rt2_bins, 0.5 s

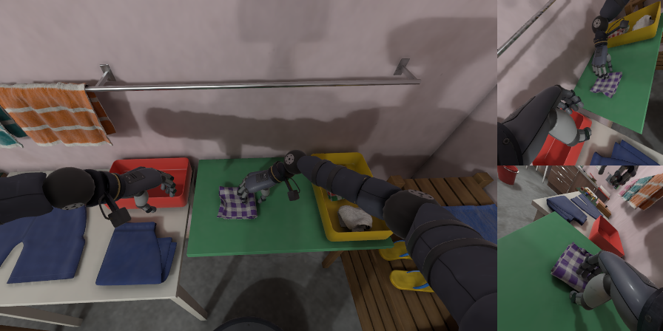R 543 -15 839, -1 11 -99, -5 99 11, 37, tips 15 21 125, 21 73 126, 4 73 125, -12 73 122, -27 75 109. L 438 228 1013, 7 -5 -100, -80 60 -9, 43, tips 15 -18 124, 21 -76 125, 4 -76 125, -13 -76 122, -28 -79 109. Base. Head 0 50. Camera 127 0 1527, 64 0 -77, 0 -100 0

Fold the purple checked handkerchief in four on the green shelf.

0 128 128 126 126 127 128 164 128 130 128 128 126 128 128 128 128 128 123 128 128 123 128 128 128 128 128 128 128 139 128 128 128 128 128 128 128 128 128 128 128 128 128 128 128 128 128 128 128 128
